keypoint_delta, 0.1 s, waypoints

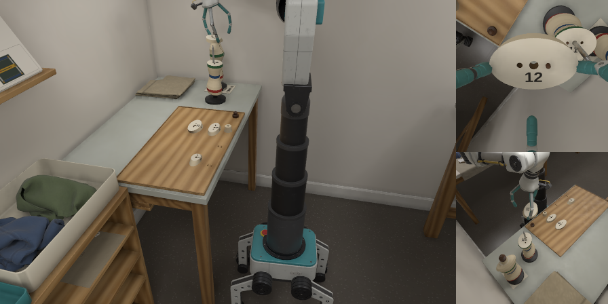R -51 463 1762, 24 97 9, 14 -13 98, 103, tips 0 -62 199, 57 34 200, -39 22 199. Base. Camera 1652, -1 55 84, 100 3 0

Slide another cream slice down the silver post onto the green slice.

R494525576502499515498503484t500513500i487482500m500500500 B500500500
